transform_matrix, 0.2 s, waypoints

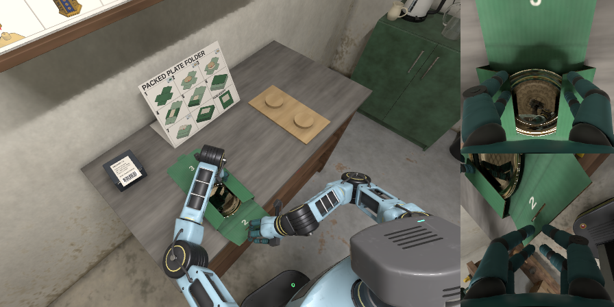R 328 51 882, 33 41 -85, -53 -66 -53, 9, tips 18 -11 131, 19 15 132, -19 11 131, -19 -11 131. L 577 83 860, 10 3 -99, 19 -98 -1, 90, tips 19 53 131, 19 -52 131, -19 -53 131, -19 55 130. Base. Camera 146 249 1745, 48 -28 -83, -51 -86 0
right matrix: 0.779 -0.535 0.328 0.328 -0.627 -0.660 0.413 0.051 -0.004 -0.527 -0.850 0.882; gripper: 0.009; thumb: 0.018 -0.011 0.131; index: 0.019 0.015 0.132; middle: -0.019 0.011 0.131; ring: -0.019 -0.011 0.131
left matrix: 0.976 0.191 0.104 0.577 0.189 -0.982 0.027 0.083 0.107 -0.007 -0.994 0.860; gripper: 0.090; thumb: 0.019 0.053 0.131; index: 0.019 -0.052 0.131; middle: -0.019 -0.053 0.131; ring: -0.019 0.055 0.130
base: 0.000 0.000 0.000

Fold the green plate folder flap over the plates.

right matrix: 0.780 -0.532 0.330 0.356 -0.626 -0.662 0.412 0.056 -0.001 -0.528 -0.849 0.914; gripper: 0.000; index: 0.019 0.008 0.130; ring: -0.019 -0.012 0.131
left matrix: 0.975 0.194 0.105 0.577 0.193 -0.981 0.021 0.084 0.107 0.000 -0.994 0.856; thumb: 0.019 0.054 0.131; index: 0.019 -0.053 0.131; middle: -0.019 -0.054 0.131; ring: -0.019 0.053 0.131
